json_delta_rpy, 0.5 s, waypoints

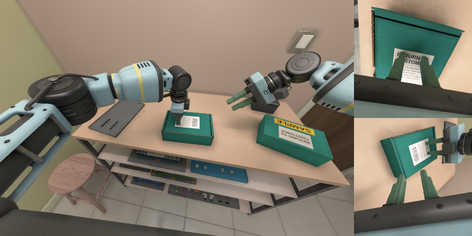R 578 -173 194, 2 70 -71, 2 71 71, 30. L 584 40 84, 4 -1 -100, 100 -4 4, 30. Base. Head 6 44. Camera 188 8 480, 71 7 -70, 10 -99 0

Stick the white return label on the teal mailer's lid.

{"right": {"position": {"x": 1.0, "y": 0.0, "z": -0.1}, "rotation": {"roll": 0.0, "pitch": 0.1, "yaw": 0.0}}, "left": {"position": {"x": -6.4, "y": 22.0, "z": 47.6}, "rotation": {"roll": 0.3, "pitch": 0.3, "yaw": -0.1}}, "base": {"forward": -0.1, "left": 0.0, "turn_left": 0.0}, "head": {"pan": 0.0, "tilt": -0.1}}
